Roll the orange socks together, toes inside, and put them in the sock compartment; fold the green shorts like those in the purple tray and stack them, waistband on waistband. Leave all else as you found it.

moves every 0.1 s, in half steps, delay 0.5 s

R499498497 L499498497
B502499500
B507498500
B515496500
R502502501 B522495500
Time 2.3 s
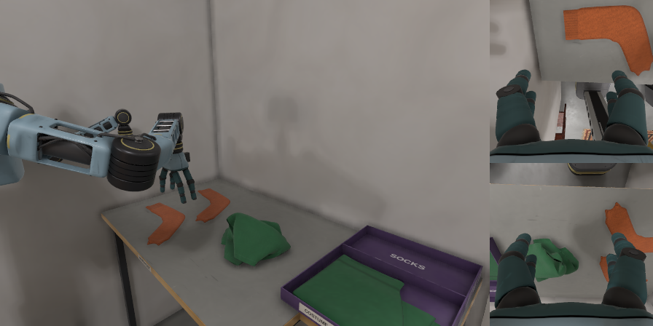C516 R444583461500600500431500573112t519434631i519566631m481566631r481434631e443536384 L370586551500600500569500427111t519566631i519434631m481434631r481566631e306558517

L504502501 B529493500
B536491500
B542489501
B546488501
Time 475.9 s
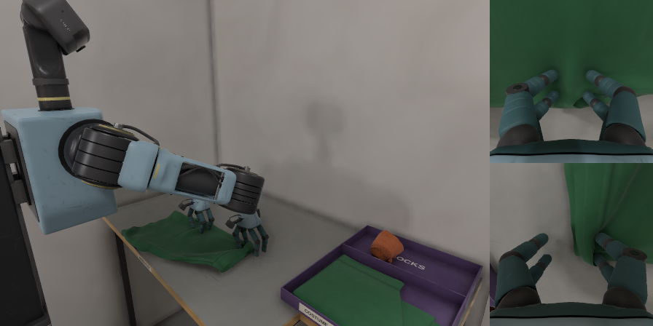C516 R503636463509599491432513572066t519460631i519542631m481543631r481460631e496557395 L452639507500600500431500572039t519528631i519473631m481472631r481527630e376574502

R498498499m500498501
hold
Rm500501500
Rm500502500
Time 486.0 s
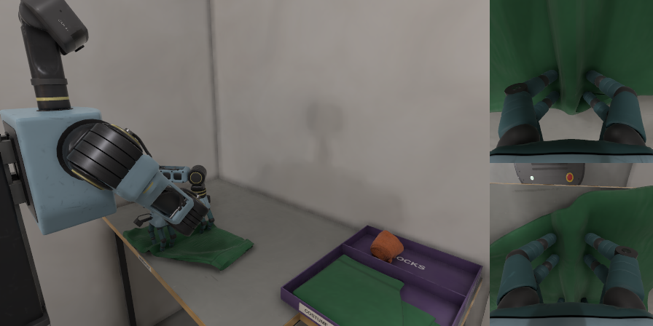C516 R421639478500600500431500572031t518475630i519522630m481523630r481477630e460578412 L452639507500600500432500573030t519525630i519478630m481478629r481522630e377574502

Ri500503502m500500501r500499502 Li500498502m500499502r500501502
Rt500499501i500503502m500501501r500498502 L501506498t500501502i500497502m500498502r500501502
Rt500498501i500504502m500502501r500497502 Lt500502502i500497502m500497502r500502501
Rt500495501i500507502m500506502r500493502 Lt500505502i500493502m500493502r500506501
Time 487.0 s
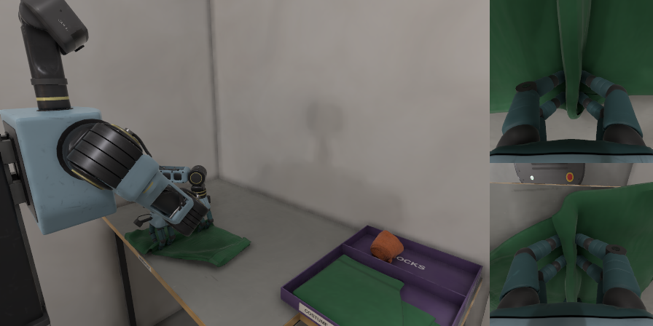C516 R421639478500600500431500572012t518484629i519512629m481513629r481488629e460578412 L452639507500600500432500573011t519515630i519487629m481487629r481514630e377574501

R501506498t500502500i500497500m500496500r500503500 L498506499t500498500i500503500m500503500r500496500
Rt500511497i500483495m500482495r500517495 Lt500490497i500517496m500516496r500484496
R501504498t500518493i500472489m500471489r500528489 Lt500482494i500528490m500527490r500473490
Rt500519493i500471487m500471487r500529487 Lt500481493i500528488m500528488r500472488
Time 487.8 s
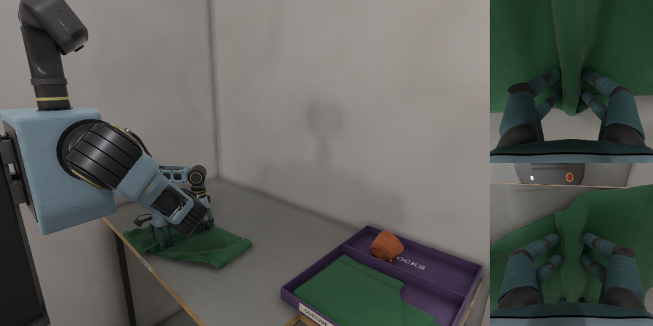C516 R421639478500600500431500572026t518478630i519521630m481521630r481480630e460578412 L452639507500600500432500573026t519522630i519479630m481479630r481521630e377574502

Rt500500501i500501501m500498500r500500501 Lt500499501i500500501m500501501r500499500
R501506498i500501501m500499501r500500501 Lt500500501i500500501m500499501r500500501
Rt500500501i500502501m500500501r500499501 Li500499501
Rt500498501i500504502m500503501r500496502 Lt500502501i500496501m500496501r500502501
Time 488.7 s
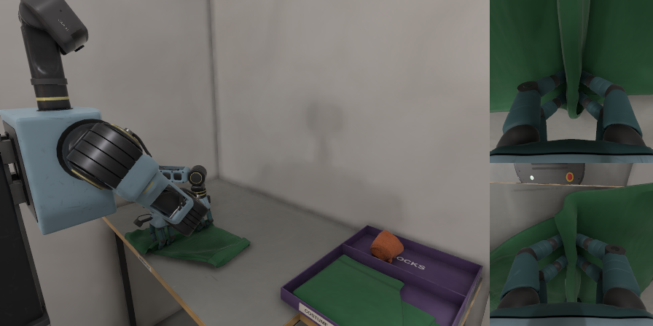C516 R421639478500600500431500572008t518486629i519510628m481511629r481490628e460578412 L452639507500600500432500573008t519513630i519489629m481489629r481513630e377574501

Rt500507498i500490497m500490497r500510497 Lt500493498i500512496m500511497r500488496
Rt500513495i500481492m500481492r500519492 Lt500486495i500522491m500521491r500478491
Rt500515494i500478490m500478490r500522490 L498504499t500484493i500525487m500524488r500475487
Rt500515494i500479489m500478489r500521489 Lt500484493i500523488m500523488r500476487
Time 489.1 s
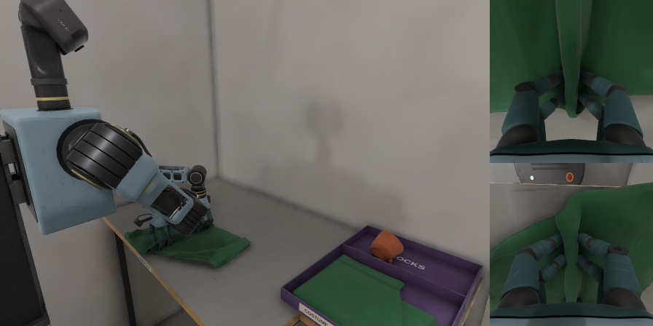C516 R421639478500600500431500572016t519483630i519516630m481516630r481485630e460578412 L452639507500600500432500573015t519517630i519485630m481485630r481517630e377574502

Rt500513494m500479489r500520490 L498504499t500486494i500521489m500522489r500477488
Rt500515493i500477487m500476487r500522488 Lt500485493i500523487m500523487r500476486
Rt500516493i500476487r500523487 L501506498t500484493m500524487r500475486
R501506498m500475486 Li500524486m500524486
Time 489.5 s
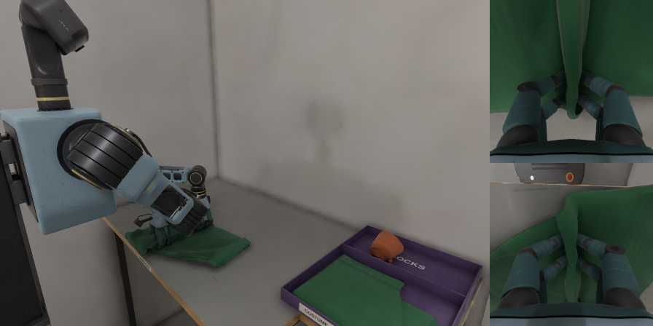C516 R422639478500600500431500572005t519488629i519509628m481511629r481491628e460578412 L452639507500600500432500573005t519512629i519491628m481490628r481511629e377574502

Rt500516492i500476486
hold
hold
hold
L498504499
R501504498
L498506499
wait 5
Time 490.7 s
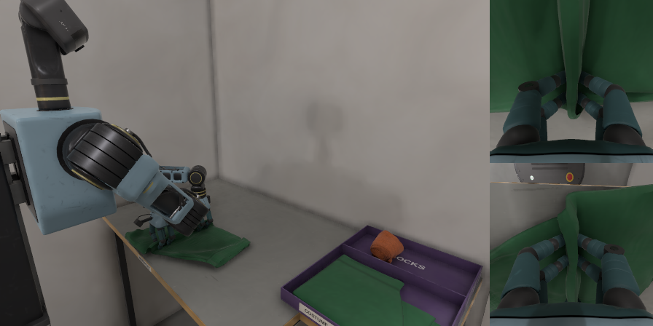C516 R422639478500600500431500572004t518489629i519509629m481511629r481492628e460578412 L452639507500600500432500573003t519511629i519492628m481491628r481511629e377574502

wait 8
R499496497 L501496498
R499486497 L501486498
R501476498 L501476498501498498500
R501470496 L499470497
R500466496 L499464497r500474485
R500464496 L499462497t500484492
R499460497r500524486 L499460497
R501458498499500497500 L499458497498498499500
R499454497 L501456498
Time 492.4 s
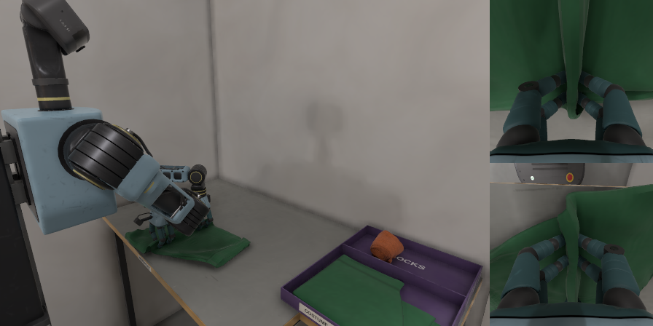C516 R422638478500600500431500572004t518489629i519509629m481510629r481492628e461578412 L452638507500600500431500573003t519511629i519492628m481491628r481511629e376574502

R499454497497498497500 L501452498496498499500
R499452497497498497500e496492511 L498452499497498497500
R501454498497498497500e494492510 L498452499497498497500
R501454498497498497500e494492510 L498454499497498497500
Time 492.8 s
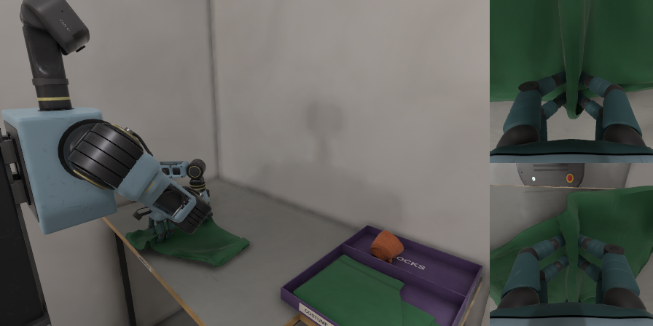C516 R422632478500600500431500572004t518489629i519509629m481510629r481492628e462576413 L452632507501600500431500572003t519511629i519492628m481491628r481510629e375573503

R500456496497498497500e496490511 L499454497496498499500
R500458496497498497500e496490511 L499458497496498499500
R500460496e496492509 L498460499
R501462496497498497500 L498462499499498497500
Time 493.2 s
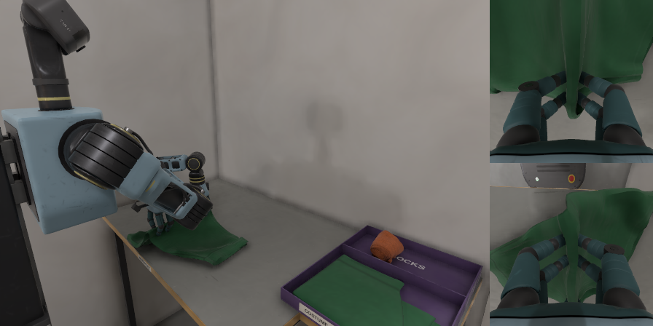C516 R422625478501600499431502572004t518489629i519509629m481510629r481492628e462575414 L452625507502600499430502572003t519511629i519492628m481491628r481510629e375571505

R500464496 L498464499499498497500
R500466496 L498466499
R500470496498498499500 L498470499498498499500
R501478496 L499478497
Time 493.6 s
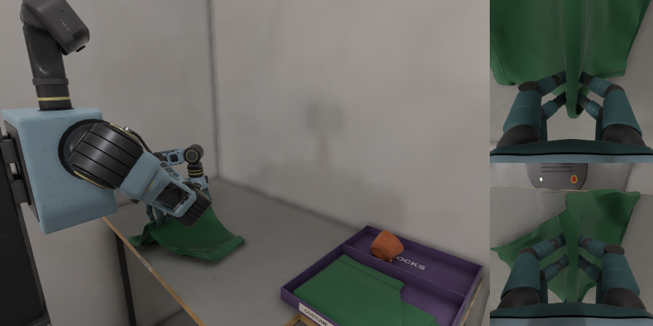C516 R422617478503600497430504571004t518489629i519509629m481510629r481492628e462573416 L452617507503600497429505571003t519511629i519492628m481491628r481510629e374570506

R501488496498500499500
hold
hold
hold
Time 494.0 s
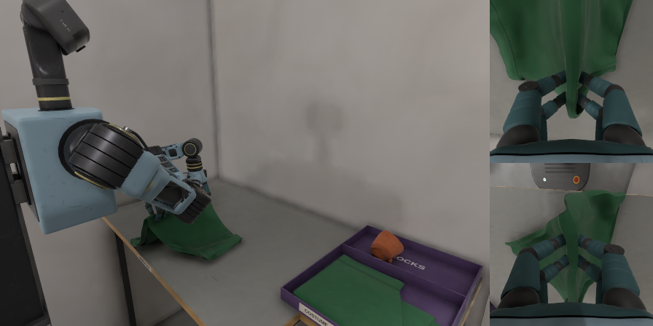C516 R422611477505600496429506570004t518489629i519509629m481510629r481492628e461572417 L452611508505600496429506570003t519511629i519492628m481491628r481510629e373568508

hold
hold
L501498496
hold
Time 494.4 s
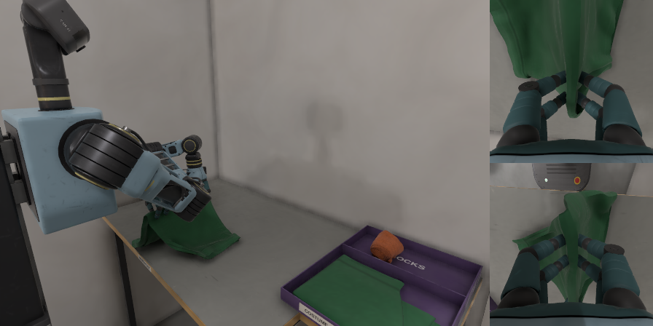C516 R422609477505600495429507570004t518489629i519509629m481510629r481492628e461571418 L452609508505600495428507569003t519511629i519492628m481491628r481510629e374567508

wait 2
R505484493502498501500 L504484495
R509470488504496501500 L507468492502500501500
R514460486 L511458489501498503500
R517456483503494503500 L512456487503496503500
R519456484501494503500 L513456488503494503500e525474508
R520456482501494503500 L513456490e521466513
R520458482502494501500e532478500 L513456490502494501500e519458516
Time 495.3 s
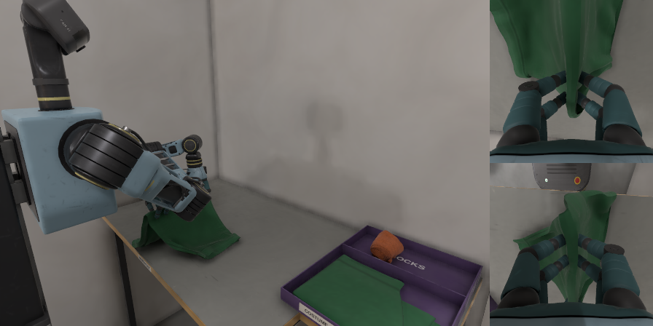C516 R422608477505600495429507570004t518489629i519509629m481510629r481492628e461571418 L452608508505600495428507569003t519511629i519492628m481491628r481510629e374567508

R522460483500492500500e539470500 L513456490502492501500e519456516
R524460484500492500500e543464500 L514456491500490500500e519456516
R525458482500490500500e541464499 L514456491500490500500e518454514
R526458478500490500500e542462497 L514458491500490500500e519454512
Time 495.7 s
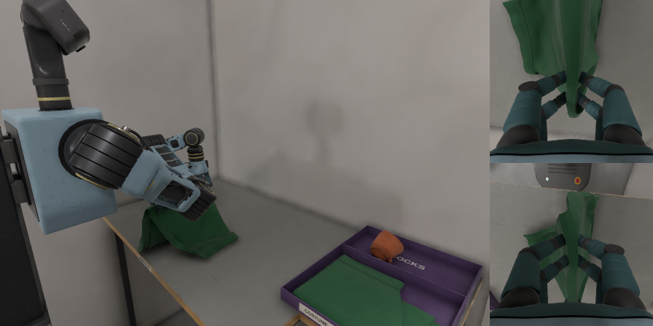C516 R425601475503600497426504568004t518489629i519509629m481510629r481492628e465570417 L454601506503600497427505568003t519511629i519492628m481491628r481510629e377565509

R527458476498488499500e541460495 L515458489500490500500e517456511
R530458478498488499500e541458495 L515458489498488499500e517464505
R532458478497486497500e541454495 L516456491497486497500
R537456478495484496500e541450495 L516456491495482496500
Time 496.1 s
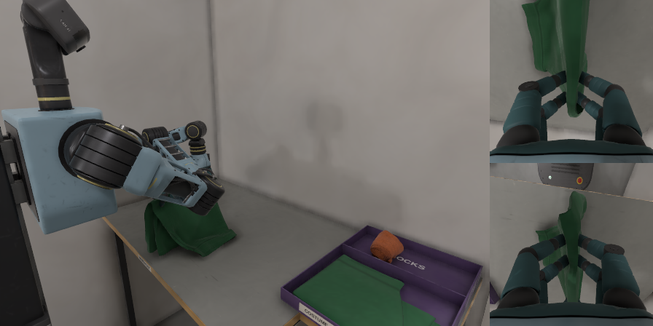C516 R429594473503600498424503565004t518489629i519509629m481510629r481492628e470566417 L456594505503600498424504565003t519511629i519492628m481491628r481510629e380558511

R537456476494482493500e540446492 L516456491496482494500e511476504
R542456476495480491500e540444490 L516456491495480491500e506470507
R544458477495480491500e539442488 L516456493496478490500e504470506
R546458475494478489500e539442483 L516458493494476489500
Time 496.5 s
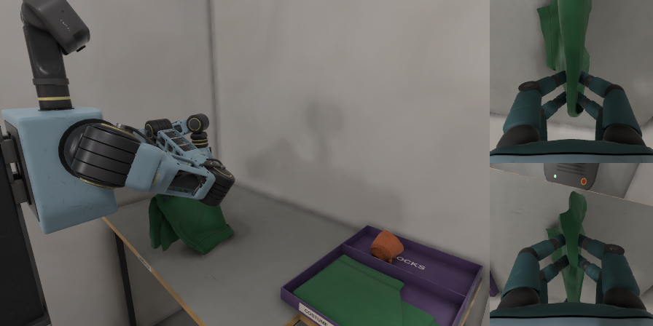C516 R434588470503600498420504559004t518489629i519509629m481510629r481492628e477560416 L459588504503600498420504560003t519511629i519492628m481491628r481510629e383551513

R548460476494476489500e535442484 L516460493494476489500
R550462477494474489500e534442479 L518464492494474489500
R554466478494474487500e533438477 L518464492494474487500
R556466479493472486500e533438472 L518466492494472487500
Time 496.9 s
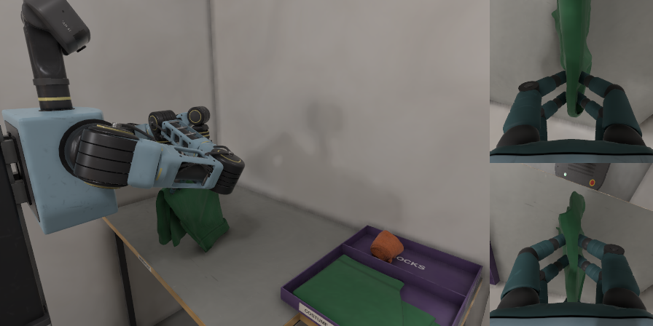C516 R440581466507600496414508551004t519489629i519509629m481510629r481492628e484552415 L462581503507600496414509551003t519511629i519492628m481491628r481510629e385547514

R559468481493472484500e528434472 L517468494495472485500
R561468483494470483500e527434470 L519468495496470483500
R564470485497468481500e525434465 L519470497497468481500
R566472485497468481500e522428461 L519472497497468481500
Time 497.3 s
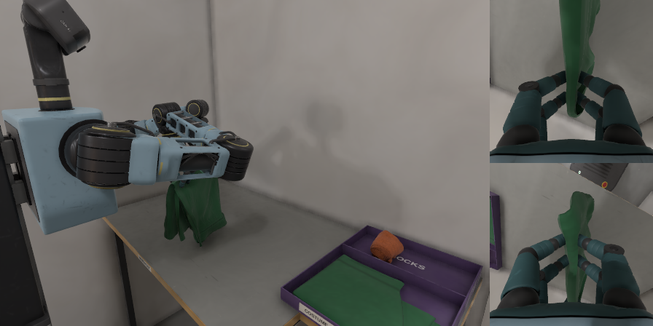C516 R449575463514599495409515538004t519489629i519509629m481510629r481492628e490542412 L465575502514599494409516538003t519511629i519492628m481491629r481510629e385545514

R570476487497468480500e520424456 L519474495497466480500
R569478489497468480500e516426455 L521478496497466480500
R571480490497468480500e511434455 L523480492498468478500
R570484491499468480500e510444452 L523484492499468480500
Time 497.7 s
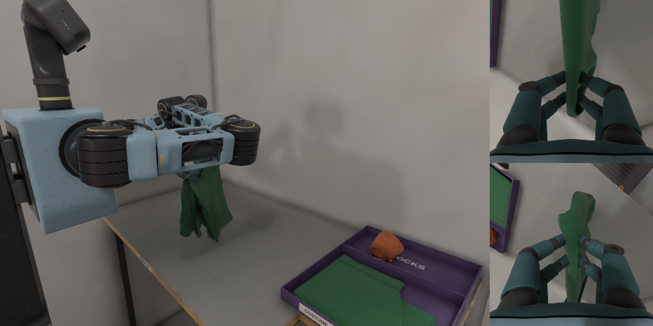C516 R459570460523597495405524522003t519489629i519509628m481510629r481492628e495532408 L469570501524597494406524523003t519511629i519492628m481491629r481510629e385544514

R570488491500468478500e511454451 L523488490500468478500
R569490493502468479500e510468452 L523490490502468479500
R569492493502468479500 L524492488502470479500
R569492495504470480500 L526492489504470480500
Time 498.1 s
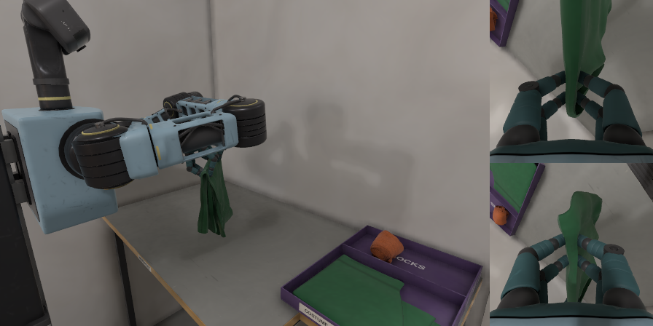C516 R471566459535594499406535504003t519489629i519508628m481510629r481492628e499520401 L473566501535594499406535504003t518511629i519492628m481491629r481510629e384544515

R569494495504470480500 L527494487504470480500
R568494497506472481500m500475486 L527496487506472481500e519516486
R565496498506472481500 L527496485506474481500e522518483
R565496500506474481500 L527496487505474483500
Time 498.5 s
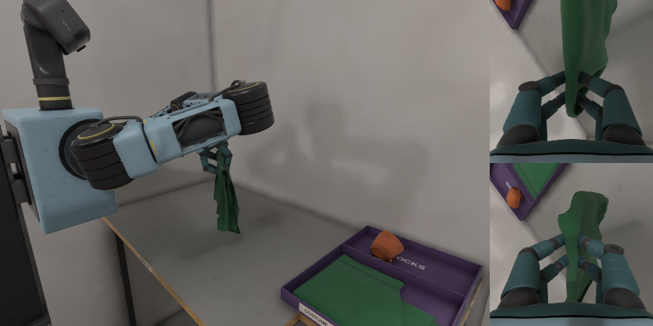C516 R483564458544589506411545488003t519489629i519508628m481510629r481492628e501512393 L477564500545589506412545488003t518511629i519492628m481491629r481510629e384546514

R563496499505474483500 L529496488507474483500
R560496500507476483500e511522451 L529496488506476485500
R558498500506478485500 L529498486506478485500
R556498501507480488500 L529498488505480487500
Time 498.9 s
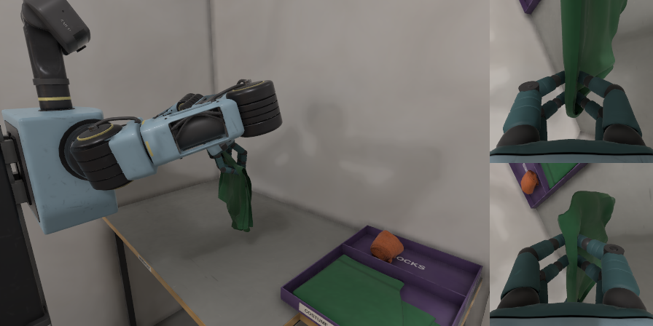C516 R495563459552584517420554475003t519489629i519508628m481510629r481492628e504511384 L482563499552584516420555475003t518511629i519492628m481490629r481510629e386547513

R554498500507482488500 L529498488507480488500
R551498501507482488500 L529498488506482490500
R549498500507484488500 L529498488506484490500
R549498500506484490500 L530498488506484490500
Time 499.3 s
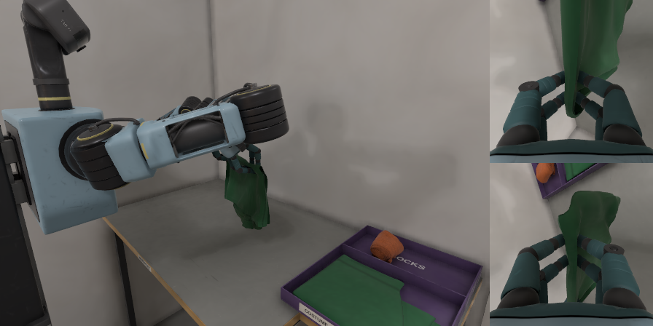C516 R505563459556578527430562466003t519489629i519508628m481510629r481492628e506513376 L487563497556578527430562466003t518511629i519492628m481490629r481510629e390549510

R549498500506484491500 L530498490506484490500
R547498501506484491500 L530498490506486490500
R547498501506486491500 L528498490506486491500
R544498503506486491500 L528498490506488491500
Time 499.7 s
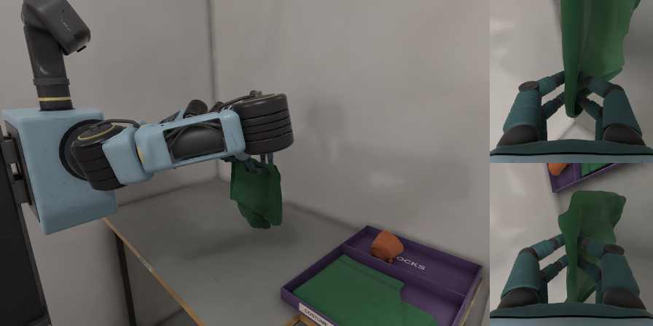C516 R515563460558573536438568461003t519489629i519508628m481510629r481492628e507516368 L493563496558574536438568461003t518511629i519492629m481490629r481510629e395550507

R544498503506488491500 L527496491506488491500
R542498502506488491500 L527498491506488491500
R540498501505490493500 L527498491505488493500
R528498500504492495500 L518498492
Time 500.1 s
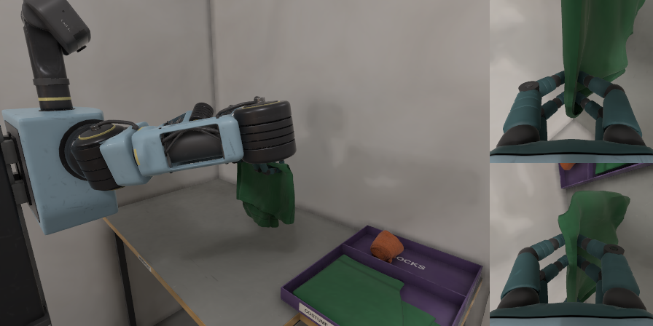C516 R524563460557570543444572458003t519489629i519508628m481510629r481492628e507519362 L498563494558569543445572459003t518511629i519492629m481490629r481510629e401549503

hold
hold
hold
hold
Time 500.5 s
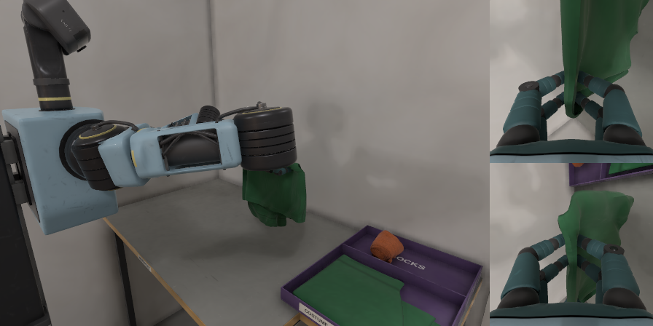C516 R531563461557566549450575457003t519489629i519508628m481510629r481492628e507520358 L503563493557565549450576457003t518511629i519492629m481490629r481510629e405548499

hold
hold
hold
R493498501 L495498502
